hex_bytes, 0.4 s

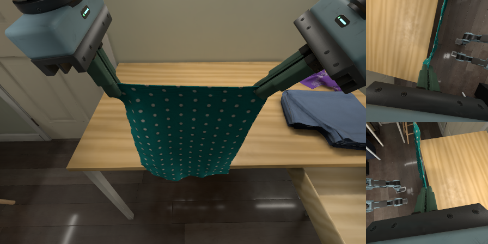R 129 155 217, -57 81 15, 2 -17 98, 2. L -112 156 222, 14 98 16, -1 16 -99, 2. Base. Head 0 47. Camera 1281, 0 73 68, 100 0 0

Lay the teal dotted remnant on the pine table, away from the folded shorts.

75E81D91583A7E17FAFDC7D480F9327E58207D5FEF800800800800800
